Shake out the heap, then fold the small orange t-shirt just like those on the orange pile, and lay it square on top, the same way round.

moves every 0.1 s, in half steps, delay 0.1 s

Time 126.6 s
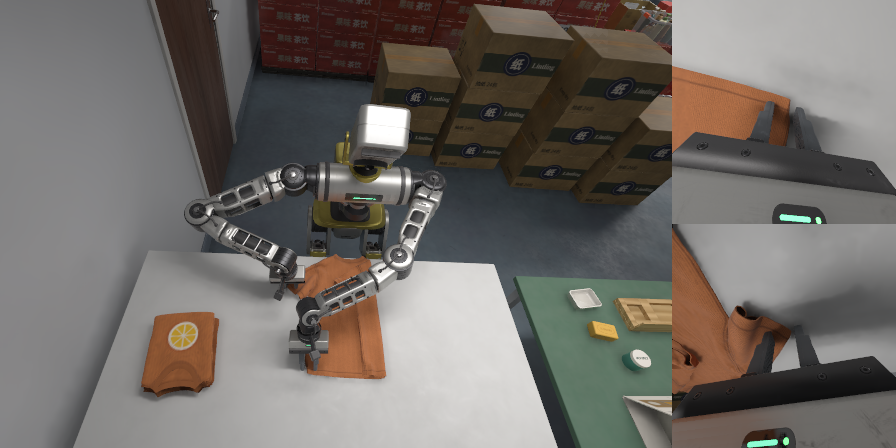C551 R489773395506599514400507498029e420712419 L508773327505590458400505499028e567709385

R506502499500500500495 L506504499500500500495
R504502501 L506504499
R504502501500500500495 L506504499500500500495
R504502501 L506504499
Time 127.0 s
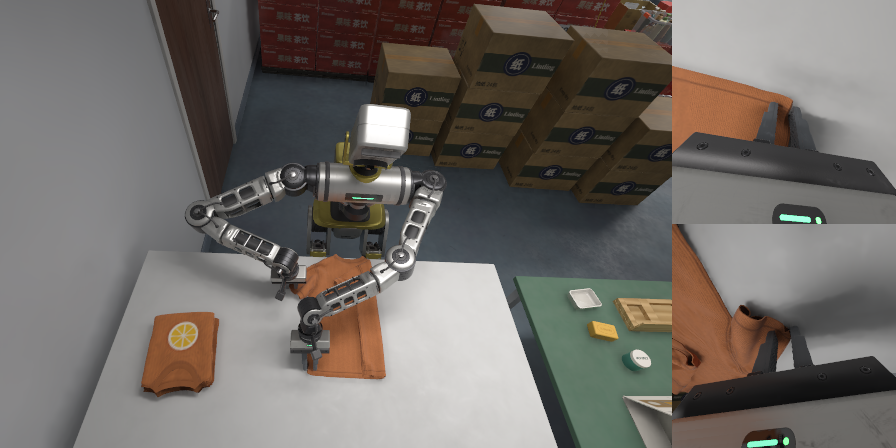C551 R490774395506599514400507498019e421713418 L509773327505590457400505499019e568709384

R506502499500500500495 L506504499502500501496
L507504500
R504502501500500500497 L507504500500500500497
R504502501
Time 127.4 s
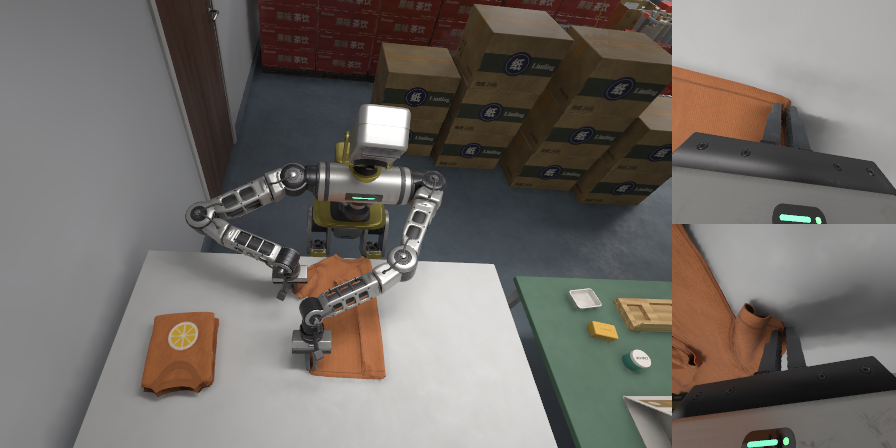C551 R491774395506599514400507498009e421713417 L510773327505590458400505499009e570709383

R506502499 L504504501
R506502499 L507504500
R504502501
hold
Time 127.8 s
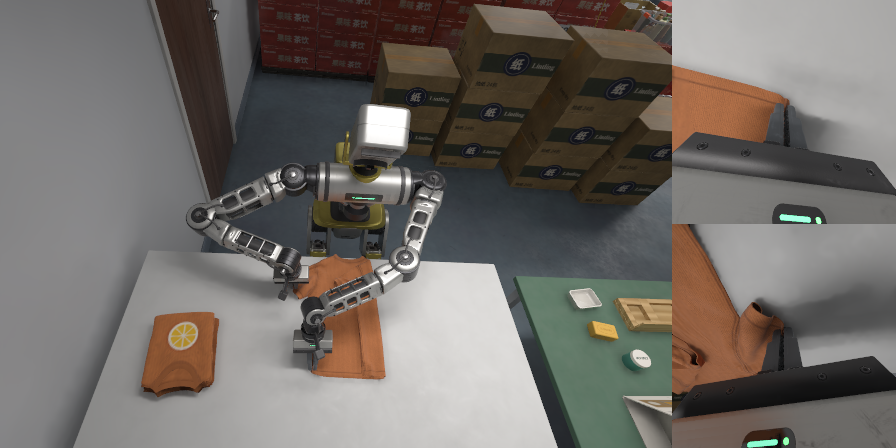C551 R492773395506599514400507498003e422714416 L511773327505590457400505499004e571709383

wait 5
L502502501
R502498501 L502500501
R500484507502504501500 L503494499502498508500
R501468513501508503500 L503488499503498517500
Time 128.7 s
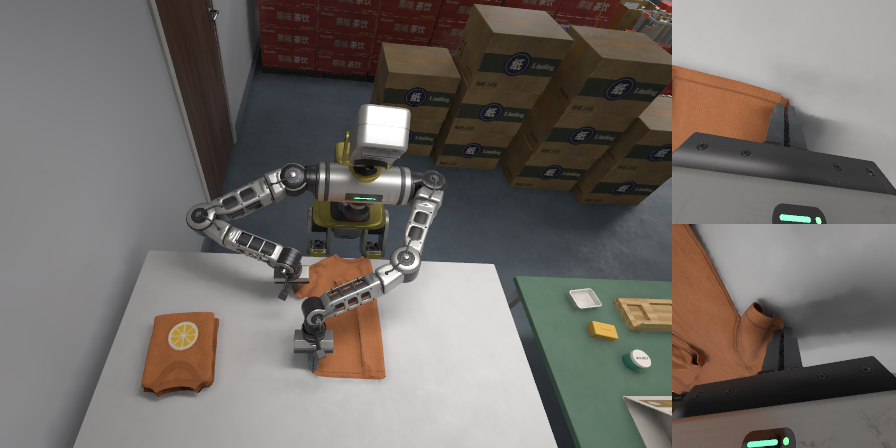C551 R492773395506599514400507498003e422714416 L511773327505590457400505499004e572709383

R502454518501510503500 L506482499504500519495
R502446521501508503500 L507478500502500518500
R512444518501502503500 L510478500500500517500
R527448514499496502500 L513482499501500516500
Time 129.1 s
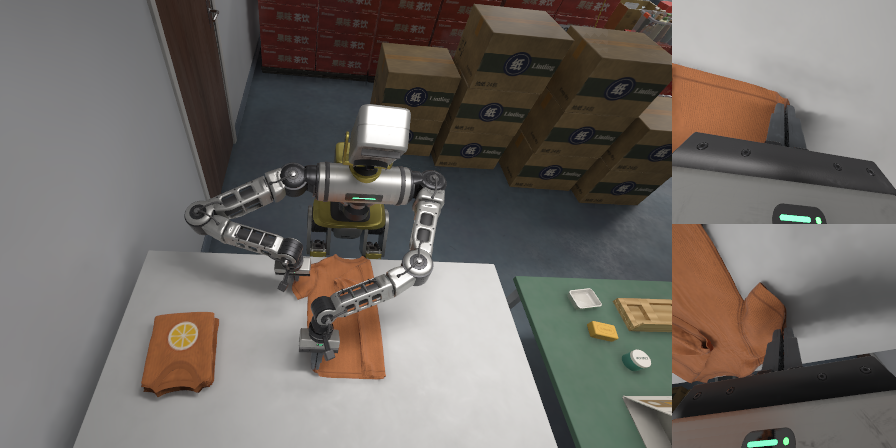C551 R492764399505599514400505504003e421711416 L512769327494591459400492498003e581708380

R542452512499492502500 L517484500503500514500
R552456512499490502500 L520486499501500513500
R559462507498490503500 L520488499500500514500
R563468505498490503500 L522490500500500514500
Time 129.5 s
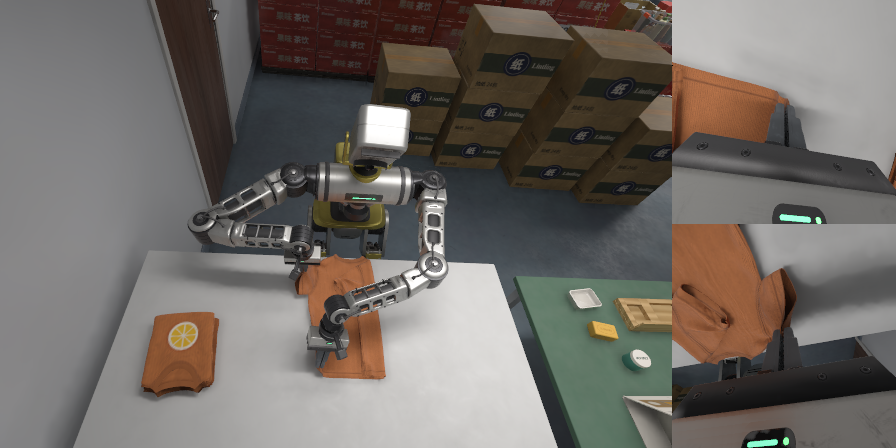C551 R501753402503599513400504499003e428710405 L516765327484590460402481498003e591707378

R565476504498492503500 L522492500503500514500
R567484505498492503500e580476431 L522494500503500514500
R567496502498490503500e578468440 L522498500501500513500e540502501
R565506501498490503500e579482450 L524502500501500513500e545502505
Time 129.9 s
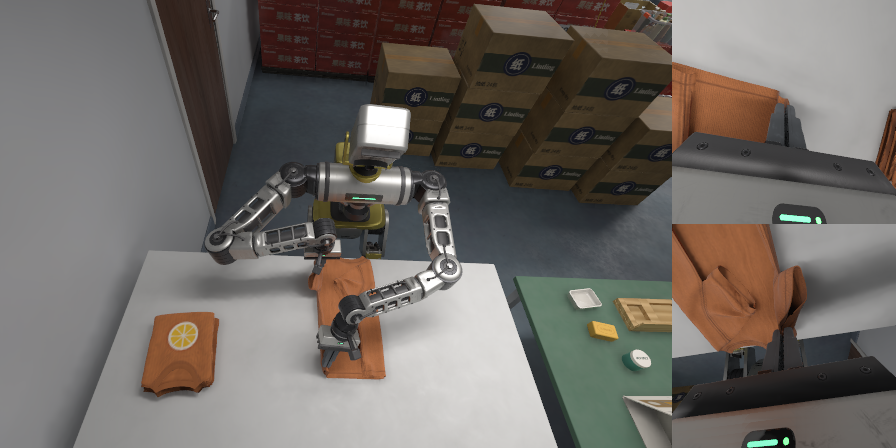C551 R514748403500599511400501492003e445708389 L520763327474588460404471498003e601709378

R562516502499490504500e579502460 L523504502501500513500
R559522502498492506500e577504466 L522504500503500514500
R555528502498492506500e572510474 L520506499501500516500
R552534499497490505500 L519508501500502514500
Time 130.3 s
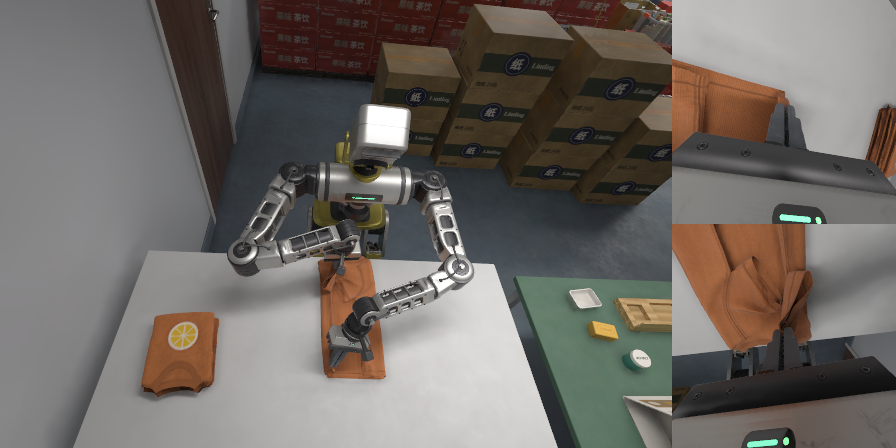C551 R528751404495599509401496485003e462706379 L525764328466585461408462497003e610710379

R544538499498490506500 L516510501501502513500
R538540502499490504500 L514512500501500513500
R528536502498494503500 L510514500499500512500
R520532499498496503500 L507514500500500510500
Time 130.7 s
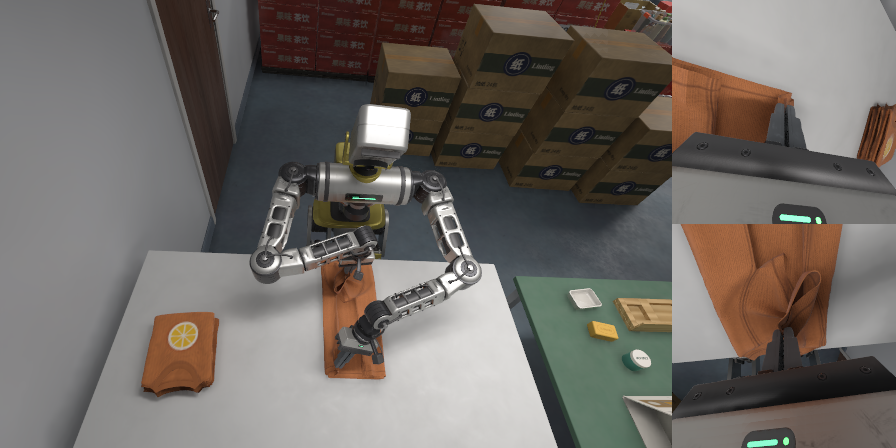C551 R538759404490599508403491478003e476710376 L529766328457582461412452498003e617714381

R516528499499496502500 L506512499502500508500
R512526501499496502500 L506514499502500508500
R509522501499496502500 L503512499500500510500
R506516499499498502500 L502508501500500510500
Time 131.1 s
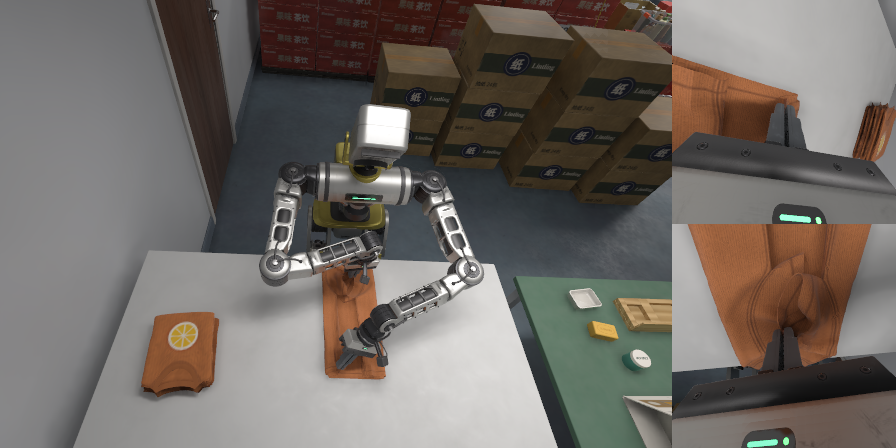C551 R542765404487599506404489475003e481713376 L531769328451579462416447498003e620717383

hold
R502502501
L500500500
hold
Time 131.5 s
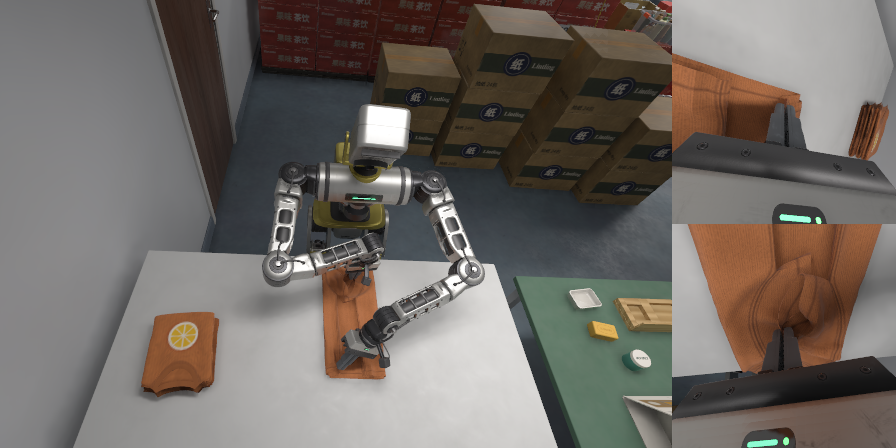C551 R542767404487599505404488475003e482714376 L531770328448576462418443498003e622719384

hold
R503498499 L501500498
R508496498 L502498497
R512494496 L504498498
R512496496 L504498498
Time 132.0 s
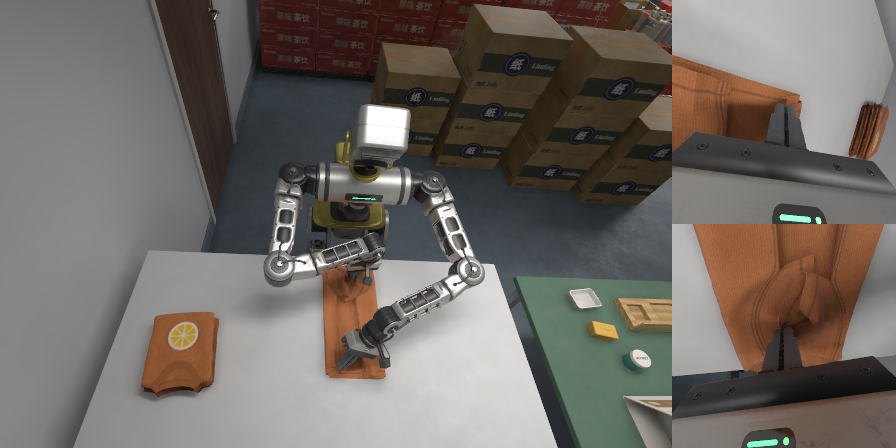C551 R544767404487599505404488474003e483714376 L531770327448576462418443498003e622719384

R512498496 L504498498
R513498499 L504498498
R513500499 L504500498
R512502496
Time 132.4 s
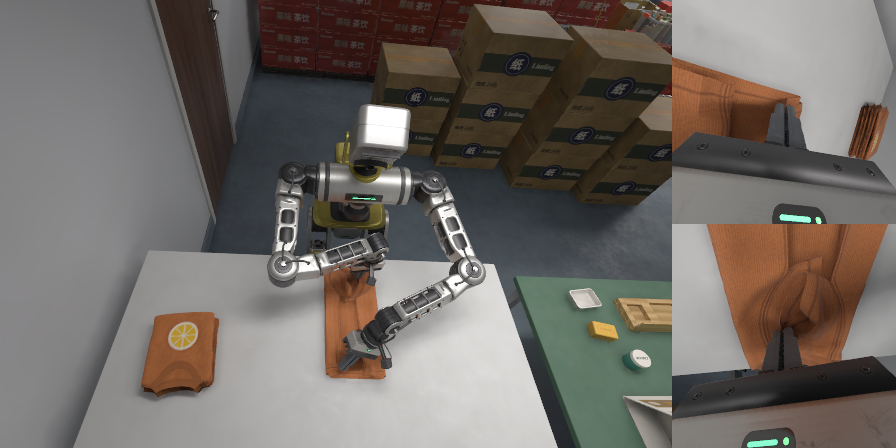C551 R546766403487599505404488474003e485713376 L532769327448576462418443497003e622718384

R512506496 L503502499
R511508498 L503502499
R508508498 L503502499
R507506497
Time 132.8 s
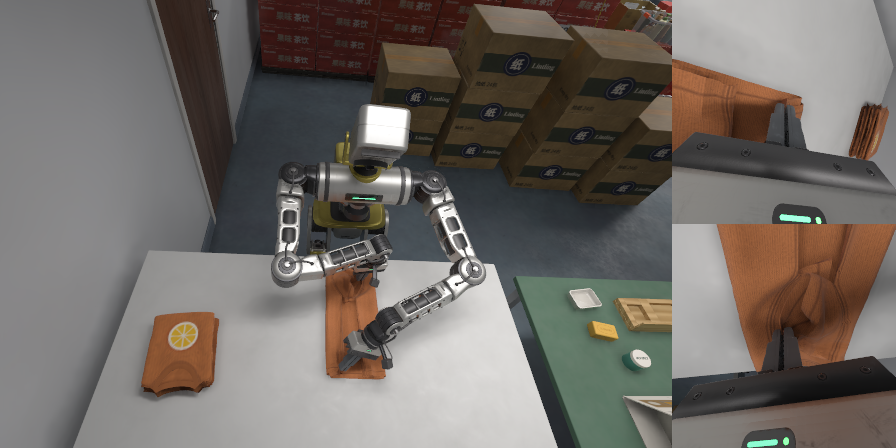C551 R549767403486599505404488474003e488714376 L533770327448576462418443498003e623718384

L501502498
R502502501
hold
hold
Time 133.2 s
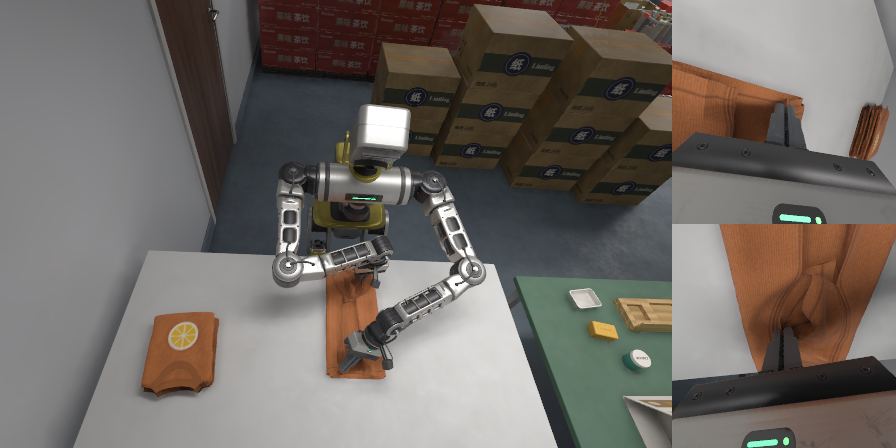C551 R550768403487599505404488474003e489714376 L533770327448576462418443497003e623718384

R500500500500498500506 L499500502500500500510
L500500500500500500506
L500498500
R500500500500500500497
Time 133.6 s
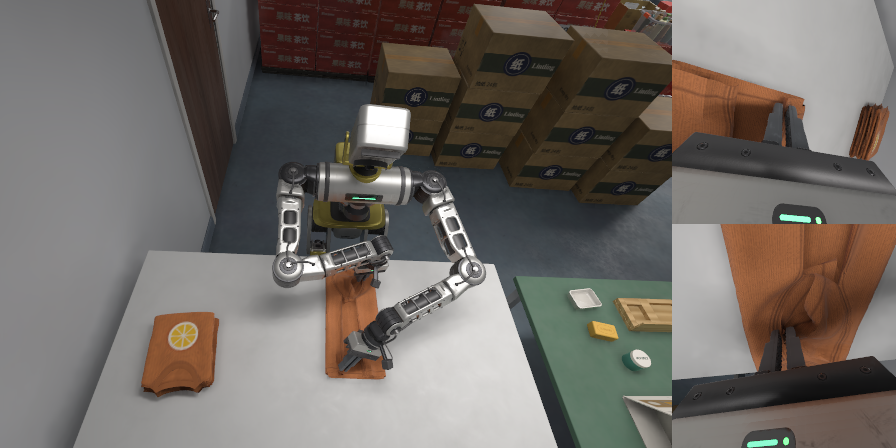C551 R550768403487599505404488474008e489714376 L533770327448576462418443497007e623719384

hold
R500500500500500500506
hold
hold
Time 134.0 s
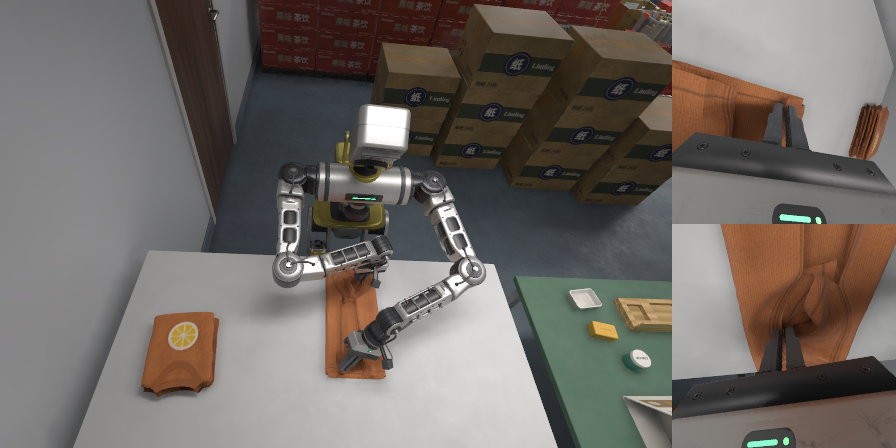C551 R550768403487599505404488474007e489714376 L533770327448576462418443497007e623718384

R500500500500502500508 L500500500500500500507
L502498501
R503500499500500500507 L502496501500500500509
L501494498
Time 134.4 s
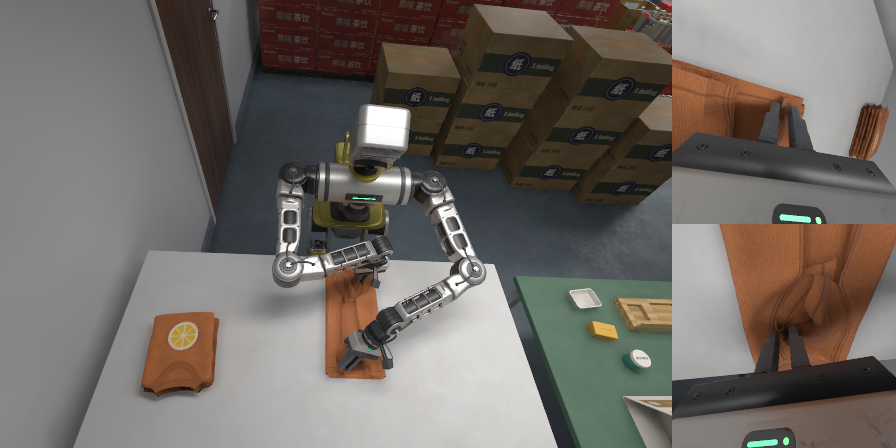C551 R550768403487599505404488474022e489714376 L533769327448576462418443497020e623718384

R503500499 L501494498
R508500498 L504492501
R514498497 L510490502500500500503
R519498496 L518490503
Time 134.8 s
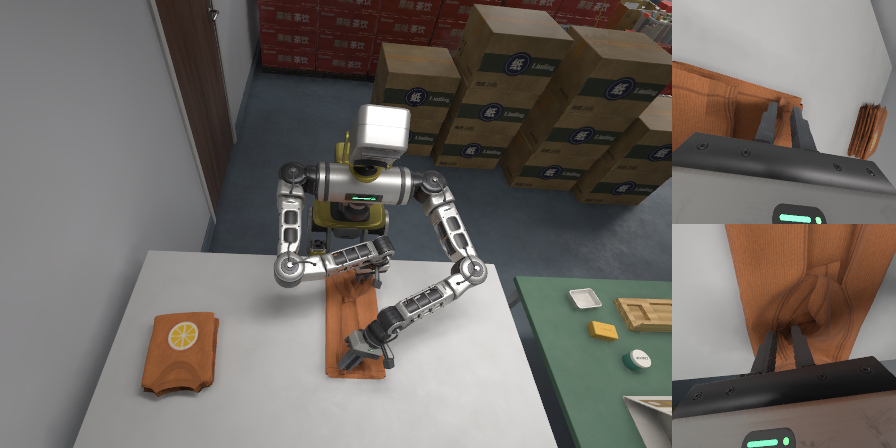C551 R551768402487599505404488474022e490714376 L534768327448576462418443497023e624718384

R522498496500500500503 L521488505
R522498496500500500503 L525486505
R516494494500498500500 L531484507500502500503
R505486493498492499500 L539480510497512498500
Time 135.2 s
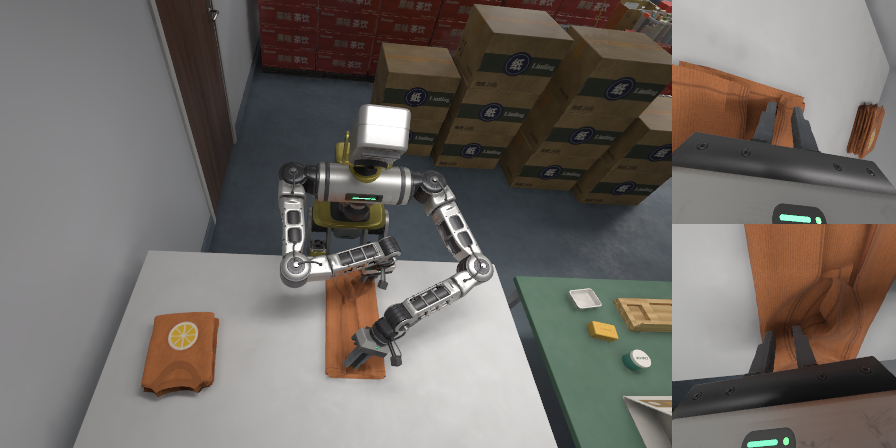C551 R555768402486599505404488474025e494714377 L539765328448576462418443498026e628716386

R495478494498486496500 L546474515493520493500e543472515
R487466494497484493500 L554470520491524492500
R483456493497482493504 L562466526493526493503
R479452492497482493500 L569464531493526493500
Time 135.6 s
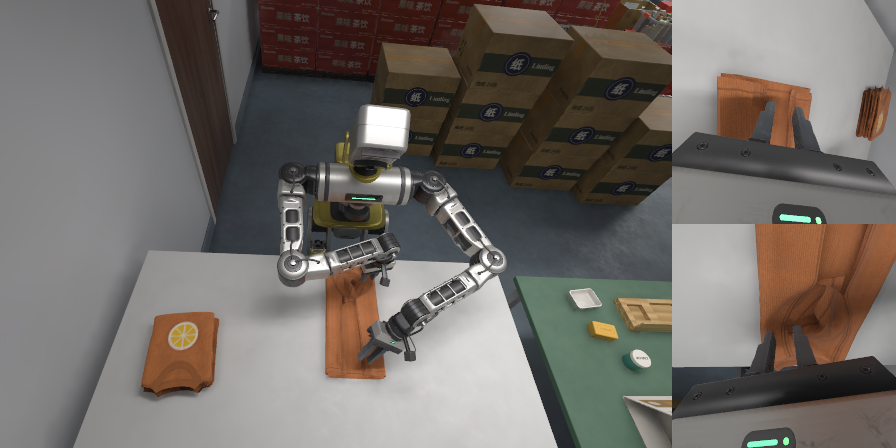C551 R554762400490599503407491465029e492711376 L549759332446577466416447513029e637712390

R476452493497482493500e467456494 L566466534493526493500
R471462492497482493500e459460496 L560472537494526491500
R471474492497482493500 L554480538492526490500
R467488492497478493500 L546488539491528492500
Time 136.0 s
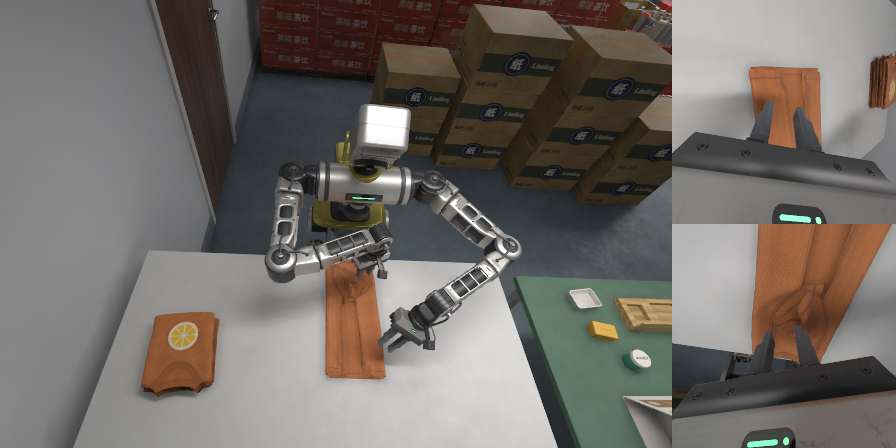C551 R549753398495600499412495452029e485704375 L563752339445579472417453532029e649707398

R462496491496472492503 L541494543491532492503
R456500489495468489500 L538498546491532489500
R451500490494468488500 L536498550491532489504
R446500490495468489500 L532498552490532490500
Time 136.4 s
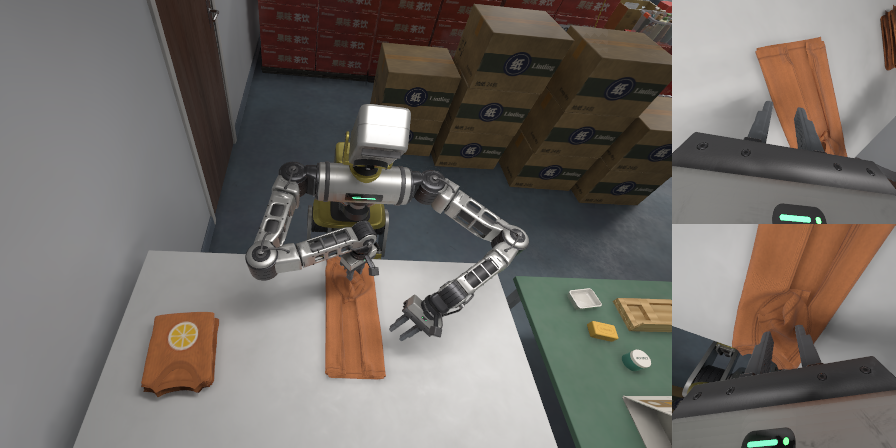C551 R540752396502600496424499435032e472703376 L572751349445581479424463553033e657706406

R446500490495468489500 L531498553490532490500
R449500489495468489500 L527500555491532489500
R449500489495470489503 L523500555491534489500
R455500491495470489500 L515500552491534489500
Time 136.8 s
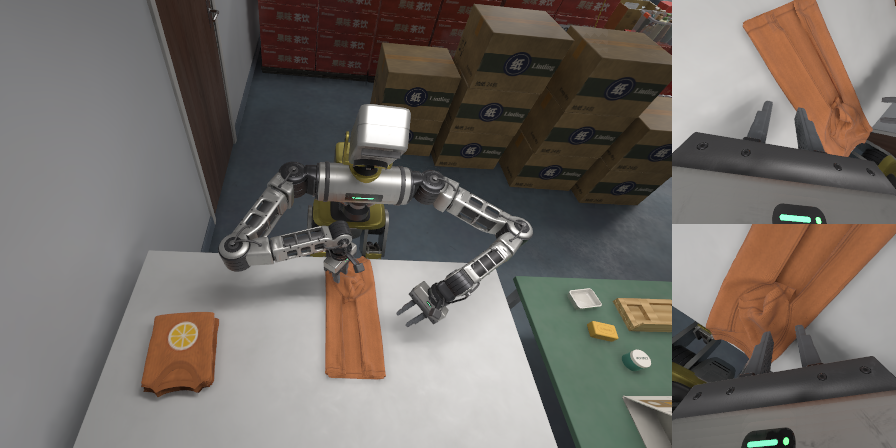C551 R529751394512599494442502418032e454705383 L579751361447584486437473573033e662705414

R464500492495468489504 L509500550491532492503
R471500492495470489500 L500500549491530492500
R476502493497474491505 L495502550491528492500e504490508
R476504493497476491500 L487504550491528492500
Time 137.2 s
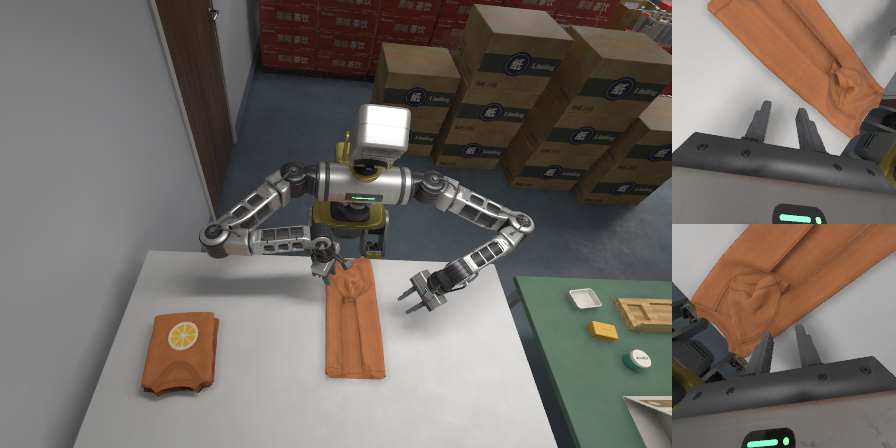C551 R521752392522597494462503408032e438706393 L580751372451587492454482587036e665704419

R477504494496476492500 L483508549492528490500
R480506494496474492500 L477510550492528490500
R482508495496474492500 L476510549491528492503
R485506494497476491500 L475508543491528492500
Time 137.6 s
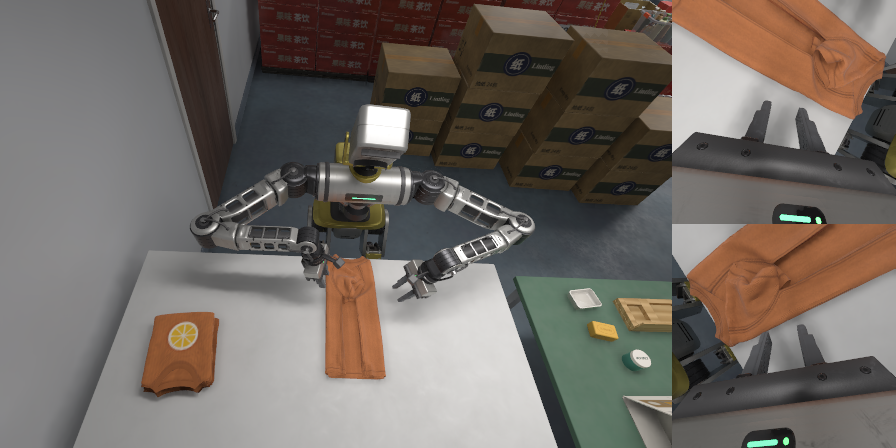C551 R516753391529596496480502402037e430707402 L576752383456590496473491596036e665703418

R488504496497476491503 L477508537491528492500
R491504496496476492500 L479508530491528492500
R494504498496476492500 L482506522493526493500
L489504512496516495500
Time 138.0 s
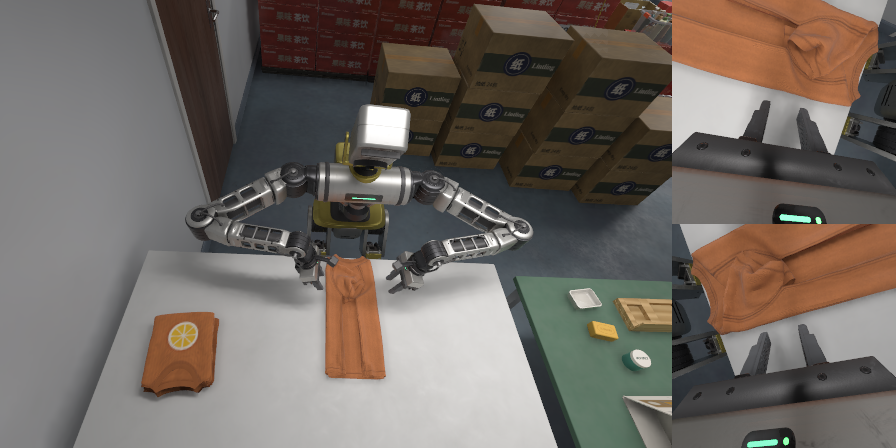C551 R514754390536593500498500400040e425707408 L571754390461592498493499600039e662704413

hold
R500500500500500500500 L500500500500502500500
hold
L500500500
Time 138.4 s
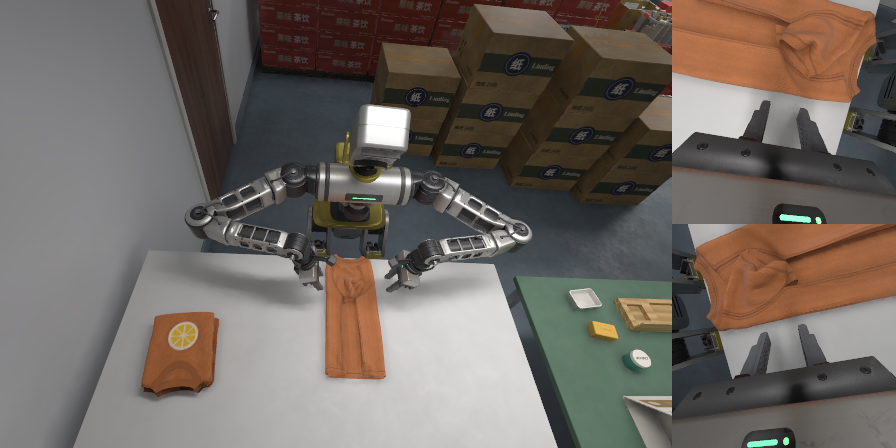C551 R514754390537593501502500400040e424707410 L570754391462593499499500600039e660704411

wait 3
R503500478501500503500 L498500479499500497500
R506500456 L495498458
R508500440501498503500 L493500439501498496500
R510500434499500504500e525496464 L492500434501498496500e475492466
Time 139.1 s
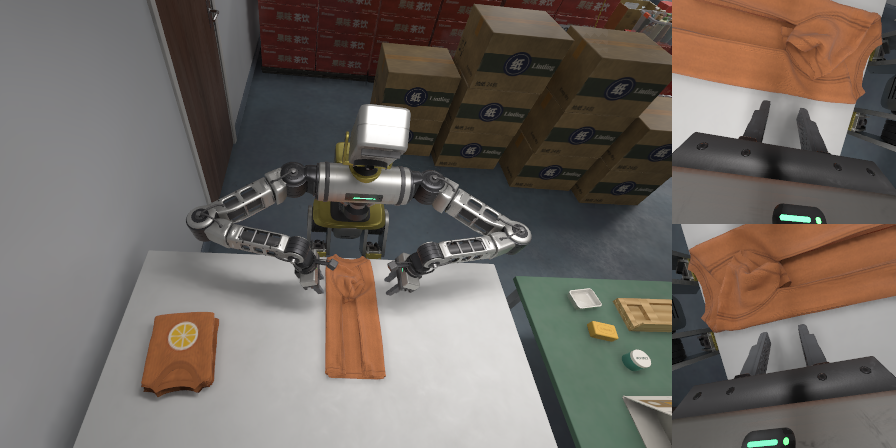C551 R514754385536593501502500400040e426708407 L569754387463593499499500600039e659704408

R510500429499500504500e529496462 L491498428501500496500
R511502425e531496463 L490498423
R512502420498500503500e533498462 L492500421499500497500
R513500421499500504500 L492500421498500496500
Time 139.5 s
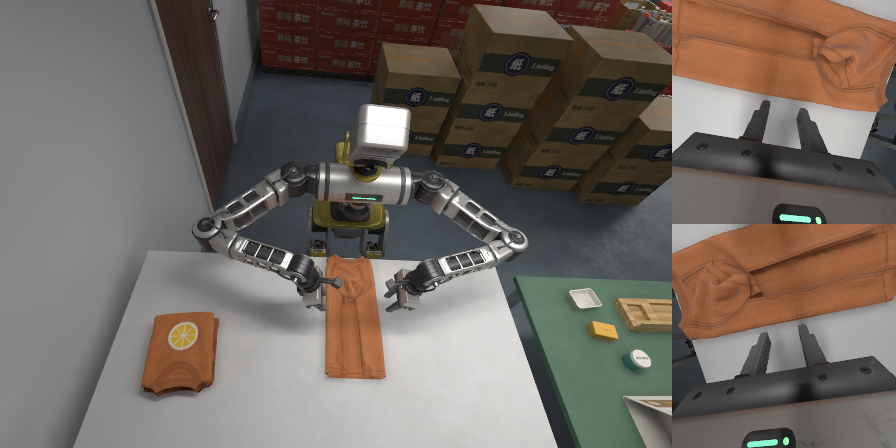C551 R517754370534594501503500400040e432707399 L568754371466594500498499600039e652703401

R513498426499500504500 L491500425498500496500
R510502429 L490500427498498496500
R511506432499502504500 L490504430501498496500
R512508433 L491508433501500496500
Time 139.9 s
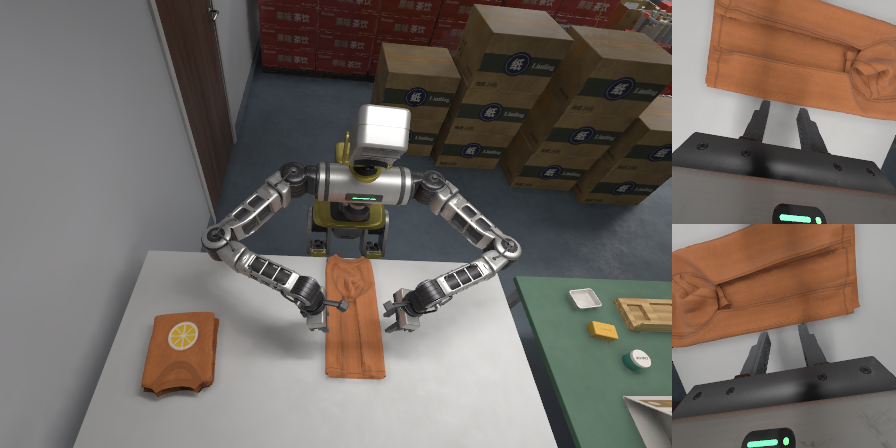C551 R519754354531595501503500400040e441707391 L566754355469595499498500600039e644703393

R512512433501500503500 L489514432501500496500
R511518432502500504500 L489518432
R512522433 L489522432502500497500e448504473
R514524434499500504500 L491524433e443502473
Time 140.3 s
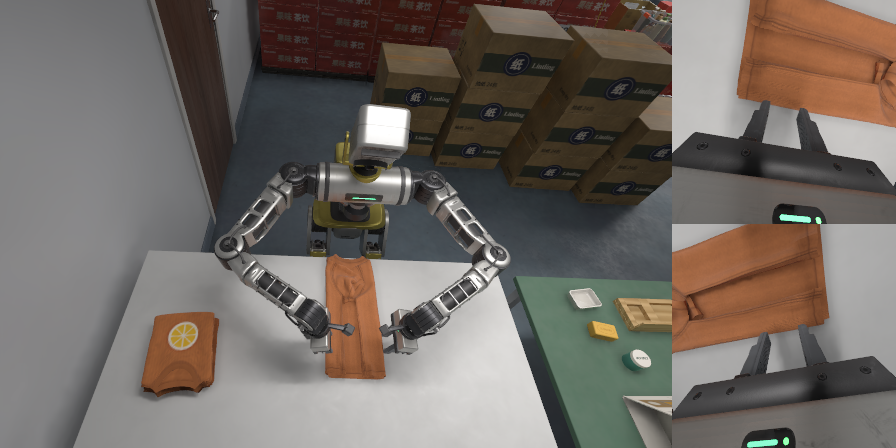C551 R522757339528596503503502400040e452708384 L564757340472596501498499600039e634704387

R512524440499500504500 L489524439501500496500
R510522446501500503500 L490524447
R507520459502500504500 L494520457501500496500
R506516470 L496516468501498496500
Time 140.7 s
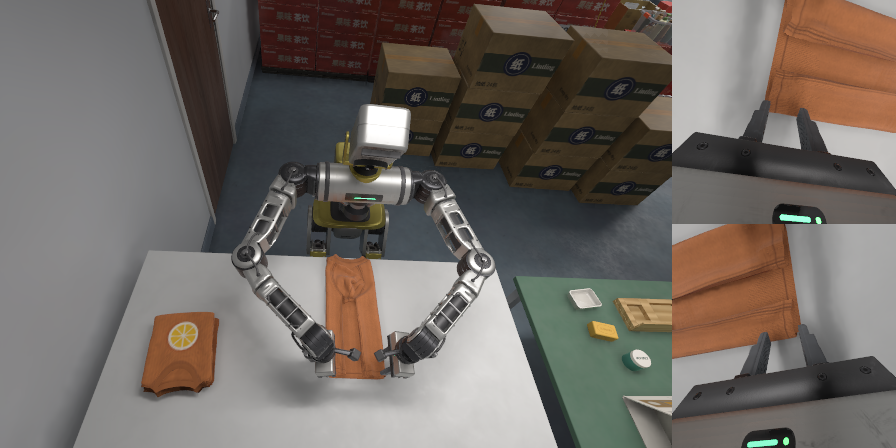C551 R525762326526597504503503400040e464709379 L562762327474597503498497600039e622706381

R504508483 L497508483
R502502494499502502500 L499502494
hold
hold
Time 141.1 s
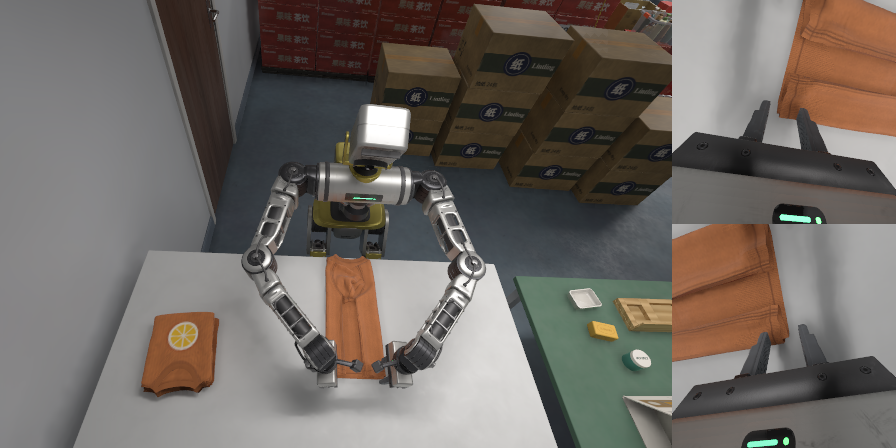C551 R526764322524597504502504400040e469709378 L561764322476597503497496600039e616706380

R500508500 L500506500
R500514500502500501500 L500514500501502498500
R499520502 L500520500503502499500
R499522502502500501500 L497522501503500499500
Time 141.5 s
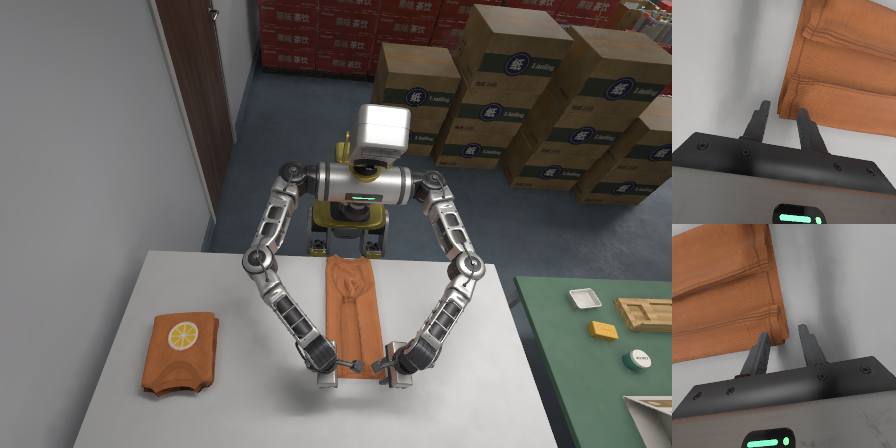C551 R526766322524597504502504400040e470710378 L561766322476597503498496600039e615707380

R499524502502500501500 L497522501503500499500
R502522501502500501500 L497522501
R502518501502500501500 L499520502503500499500
R502514501502500501500 L500514500
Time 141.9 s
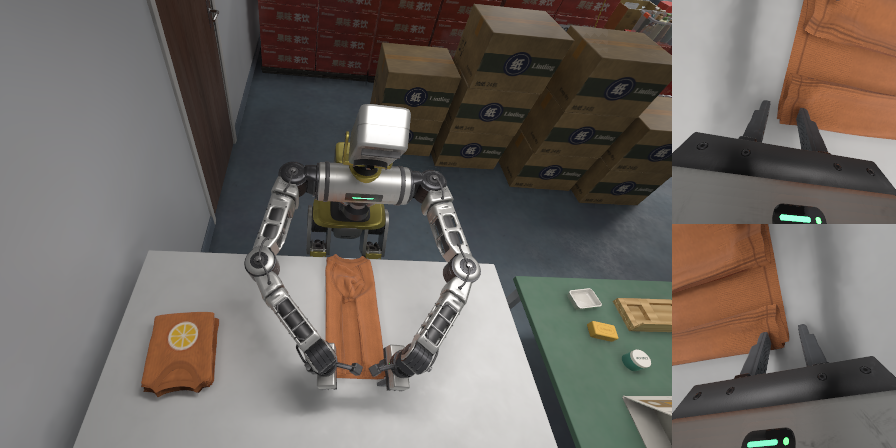C551 R526771322523597506502505400040e471712378 L561770322477597505498494600039e613709379

R500508500 L500508500501500498500
hold
hold
hold
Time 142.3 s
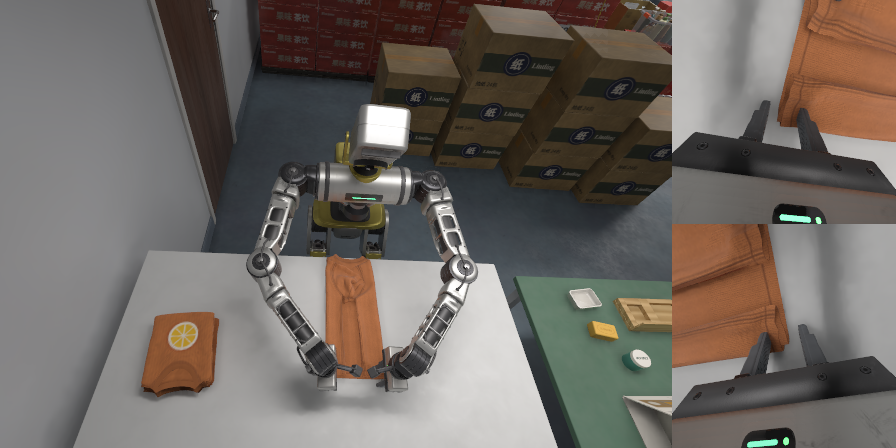C551 R526772322522597506502506400040e472713378 L560772323477597506498493600039e612710379

hold
R500500500 L500502500
R500502500
R500504500 L498504499
R502504501502500501495 L497504501500500500495
L498502503
R501500503500500500495 L501502506500500500495
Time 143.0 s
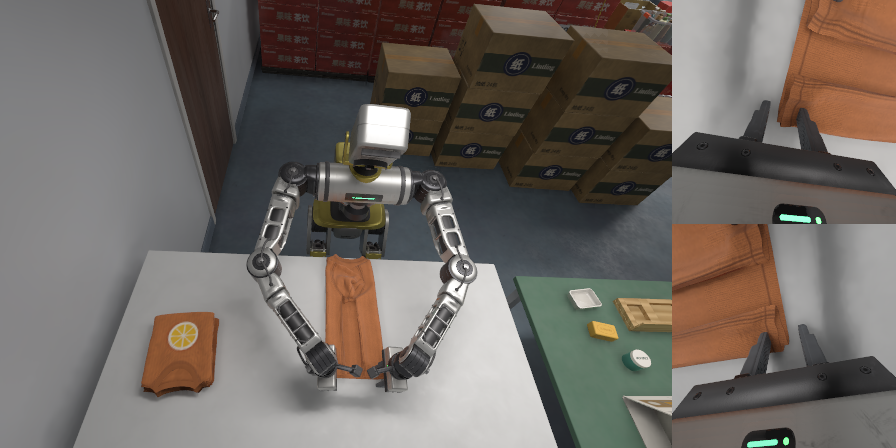C551 R526773322522597507502507400035e473713378 L560773322477597506498493600034e611711379

R499500504 L501504506
R501502506500500500495 L499504504500500500495
R501504506 L499504504
R499504504500500500495 L501504506500500500495
